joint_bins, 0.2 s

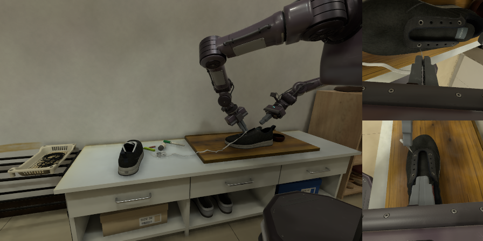R joints 66 39 -98 87 -30 19 -134, 486 2 557, 0 77 -64, 100 0 0, 0. L joints 69 48 -99 86 -50 22 -55, 455 132 527, -14 -58 -80, -1 -81 59, 3. Torso joints 469. Base. Camera -331 704 808, 94 -25 -25, -25 -97 2

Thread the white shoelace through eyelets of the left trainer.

128 128 128 128 128 128 128 0 127 126 128 125 129 128 127 11 128 128 128 128
